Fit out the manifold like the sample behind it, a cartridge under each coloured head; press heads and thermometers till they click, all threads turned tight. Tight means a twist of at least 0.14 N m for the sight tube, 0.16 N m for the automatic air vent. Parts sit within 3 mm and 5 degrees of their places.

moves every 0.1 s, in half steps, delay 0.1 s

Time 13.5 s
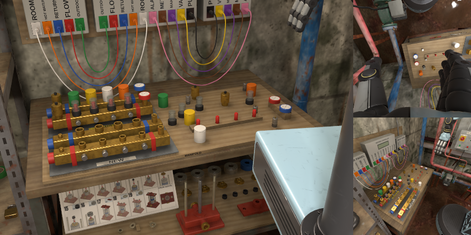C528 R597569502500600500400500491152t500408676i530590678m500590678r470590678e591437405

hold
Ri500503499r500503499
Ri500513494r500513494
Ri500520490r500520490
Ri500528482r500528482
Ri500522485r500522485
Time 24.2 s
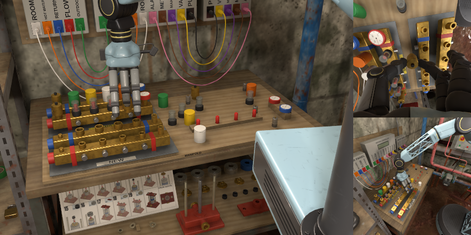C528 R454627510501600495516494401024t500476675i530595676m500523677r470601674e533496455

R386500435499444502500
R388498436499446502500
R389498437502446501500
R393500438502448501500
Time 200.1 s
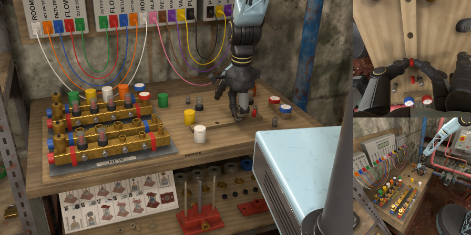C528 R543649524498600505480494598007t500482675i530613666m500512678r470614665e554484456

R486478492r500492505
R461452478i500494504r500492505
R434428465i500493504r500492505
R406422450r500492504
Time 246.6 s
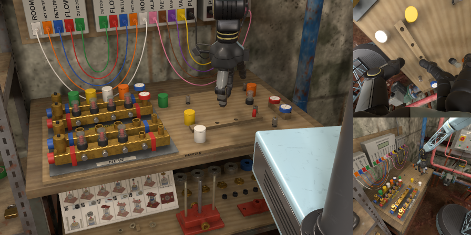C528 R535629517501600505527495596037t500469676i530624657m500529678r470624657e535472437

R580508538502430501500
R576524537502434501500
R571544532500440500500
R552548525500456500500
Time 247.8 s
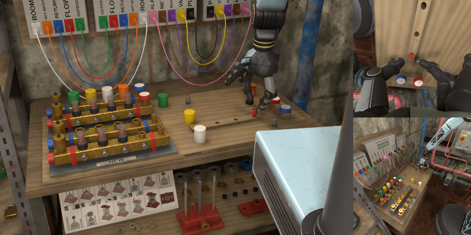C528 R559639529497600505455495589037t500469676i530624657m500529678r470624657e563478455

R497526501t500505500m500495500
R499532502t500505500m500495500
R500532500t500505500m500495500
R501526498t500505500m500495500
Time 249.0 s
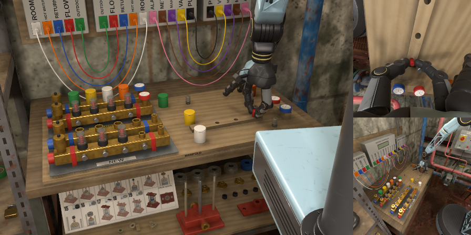C528 R559649530497600505454495588009t500483676i530624657m500515679r470624657e563485460

Rt500507497i500493506m500488495r500493506
Rt500509496i500493506m500485493
Ri500492506m500486494r500492506
Rt500509496i500492506r500492506
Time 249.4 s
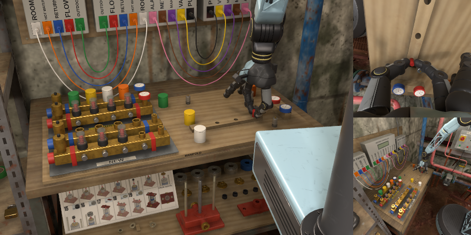C528 R559649529497600505454495588007t500483675i530619662m500513677r470619662e563485460

R500498500t500509497i500492506r500492506
R500492500i500492505r500492505e493494495
R497480497i500492505r500492505e492486488
R484456492i500492505r500492505e489468474
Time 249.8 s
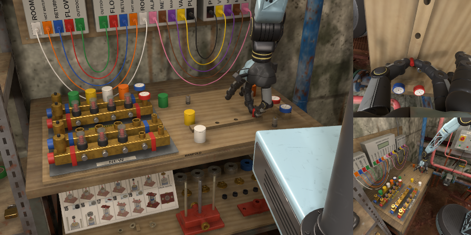C528 R559648530497600505454495588006t500484675i530610668m500513677r470610668e563485460

R466432482i500492505r500492505e478450457
R436418466500502500500i500492505r500492504
R413422455
R393446445500502500500
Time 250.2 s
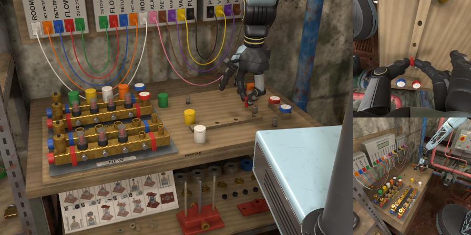C528 R549633524497600505455494589006t500484676i530600674m500513678r470599675e558475451

R382470440500502500500i500499500r500496501
R378488439498504499500
R381498438
R380502439i500498500
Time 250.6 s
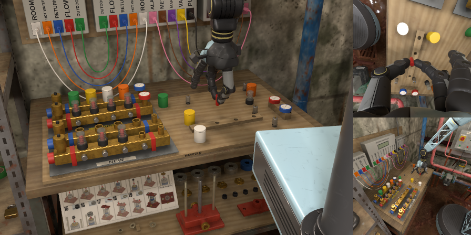C528 R523627511497600505457494590006t500484676i530598675m500513678r470594676e544468438

R380500439500502500500e427502452
R379500437i500497501e426504447
R379500437499502502500e432508449
R382500440499504502500e437510452
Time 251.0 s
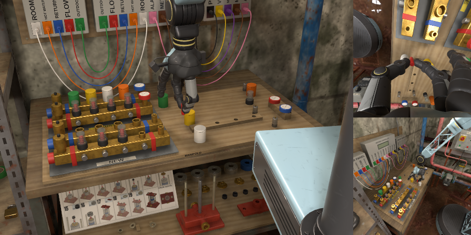C528 R497627497498600505458494590006t500484676i530595676m500513678r470594676e528468427

R389500443
R405504452
R429510463
R457518479500502500500
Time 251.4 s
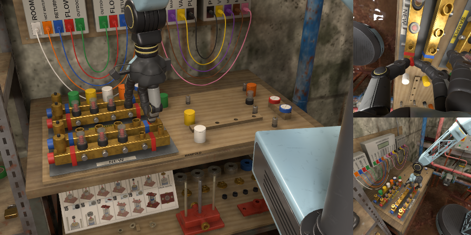C528 R474628485498600505459494591006t500484676i530594676m500513678r470594676e516471417

R478520489
R493512497499500502500
hold
hold
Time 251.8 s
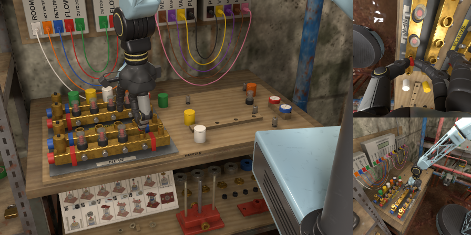C528 R470631483498600505460495591006t500484676i530594676m500513678r470594676e511474416

R503500499
hold
R502500501
hold
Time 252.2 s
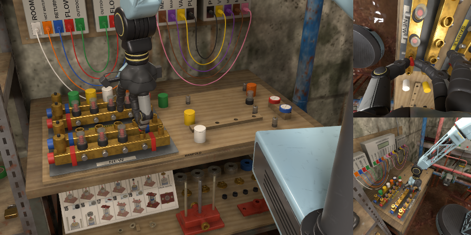C528 R470631483497600505460495591006t500484676i530594676m500513678r470594676e512474416

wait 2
R503504499
R504508500
R503510499
R500510500
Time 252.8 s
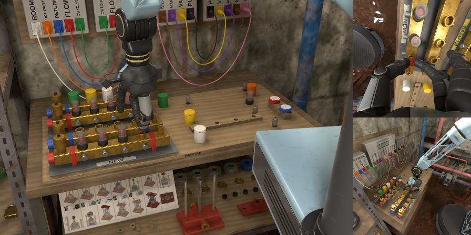C528 R470632483497600505460495591006t500484676i530594676m500513678r470594676e511474417

R500510500
R500510500
R500510500
R500508500
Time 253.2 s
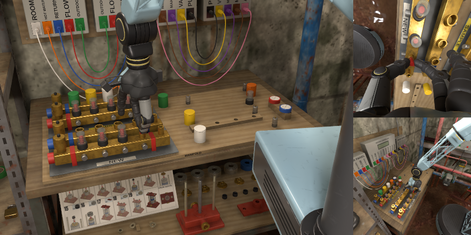C528 R470635483497600505460495591006t500484676i530594676m500513678r470594676e511475418

R500510500
R500508500
hold
hold
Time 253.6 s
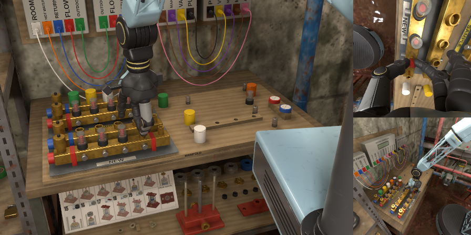C528 R470636483497600505460495591006t500484676i530594676m500513678r470594676e510477419

hold
Rt500505498m500493497
R500498500t500501500m500499500
Rt500499500m500501500
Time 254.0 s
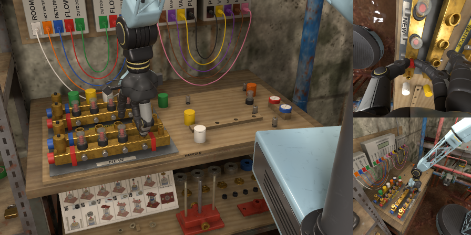C528 R470637483497600505460495591007t500484676i530594676m500514678r470594676e510477419

Rt500499500
R500498500t500499500m500500499
R502496501t500498500i500502499m500501500r500502499
R502488501t500495500i500504498m500505500r500504498
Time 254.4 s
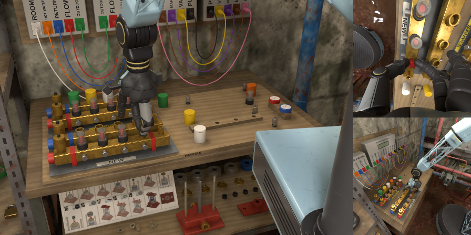C528 R470636483497600505460495591010t500482676i530594676m500515678r470594676e510477418

R506478502t500490500i500515492m500509500r500517491
R515460510t500489500i500517491m500511500r500520489
R531450525501498498500t500488500i500516490m500512500r500516490
R557462546501496498500t500489500i500514490m500511500r500515490
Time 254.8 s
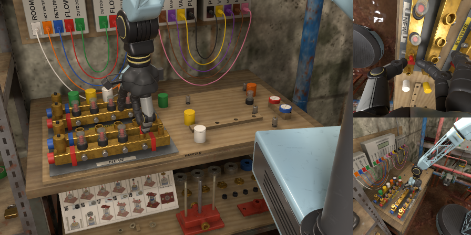C528 R472631484497600505460494591025t500474676i530606670m500523678r470608669e513473417

R579482566500496500500i500513491r500510492
R597494581500494500500r500508494
R603498588500494500500i500506496e554504558
R605500587500494500500e556508559
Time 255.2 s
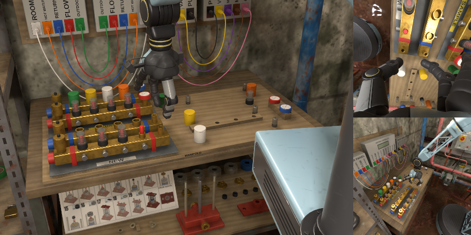C528 R488626498498600505456494590046t500464676i530622659m500533678r470621661e523470425

R607500588500492500500i500501499r500503497e560512560
R607500588500492500500e561514558
R607498588500494500500i500502498r500502498
R605498589500494500500r500503497
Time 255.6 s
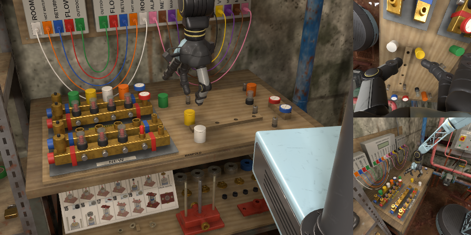C528 R510626517497600505451495587047t500463676i530622659m500534678r470622659e536473438

R607500588500494500500i500504496r500504496
R607500588500494500500
R605500587502494501500
R604502586502494501500
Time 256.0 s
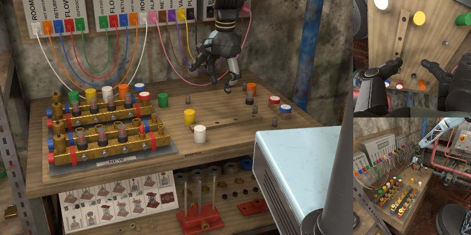C528 R534626537497600504447495585047t500463676i530622659m500534678r470622659e550478450

R600506585502494501500
R584524570501494498500e542548545
R565540554e529552542
R539540533502498501500e519540529
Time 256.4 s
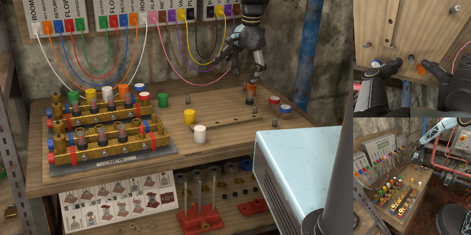C528 R555628555497600504443495582047t500463676i530622659m500534678r470622659e563487461

R520528514e509524516
R507512505e502508505
Re500502500
hold
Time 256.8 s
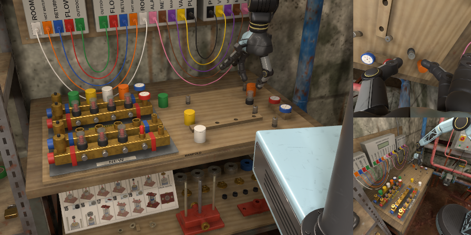C528 R560635559496600504442494582047t500463676i530622659m500534678r470622659e566493466

hold
hold
hold
R501508498t500502500i500503497m500499500r500503497
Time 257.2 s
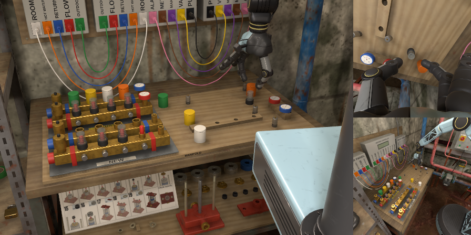C528 R560635559496600505442494582047t500463676i530622659m500534678r470622659e566493466

R501518498t500505500m500495500
R500528500
R500534500t500506500i500503497m500495500r500503497
R500534500t500505500m500496500
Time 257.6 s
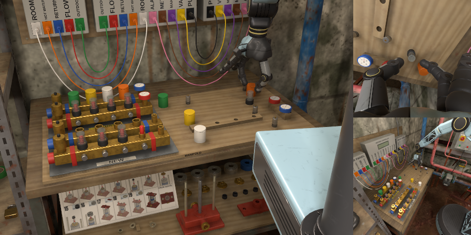C528 R560638559496600505442494582040t500467676i530621660m500530678r470621660e566496467

R500528500t500505500m500496500
R500520500t500505500m500496500
R500512500501498498500t500505500m500496500
Rt500505500m500496500
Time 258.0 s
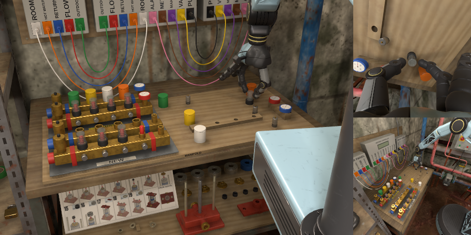C528 R560645559496600504442494582030t500472676i530621661m500526678r470621661e566500469

R498500499500500500500t500505500m500496500
Rt500505500m500496500
Rt500505500m500496500
Rt500501500m500499500
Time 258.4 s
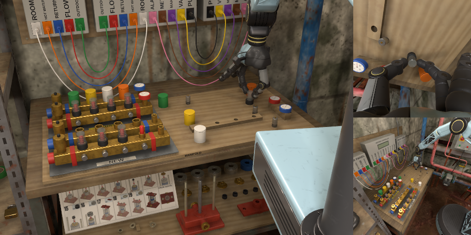C528 R560645559497600505442495581020t500478676i530621661m500522678r470621661e565500469

Rt500508497i500502498m500487495r500502498
Rt500516493i500499501m500474489r500499501
Rt500522490i500495504m500467484r500495504
Ri500493505r500493505
